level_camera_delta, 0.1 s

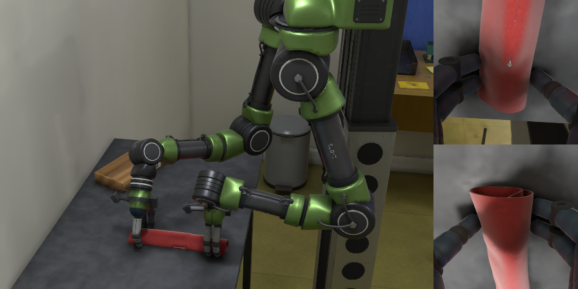R -200 1008 1339, 0 100 0, 18 0 98, 47, tips 0 -32 146, 12 32 147, -12 31 146. L 0 1008 1303, 0 100 0, 18 0 98, 46, tips 0 32 146, 12 -32 147, -12 -31 147. Base. Camera 1025, 0 47 88, 100 0 0

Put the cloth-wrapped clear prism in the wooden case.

R500501500500500500492t500505500i500495500m500496500 L499500500500500500492t500495500i500505500m500505500 B500500500
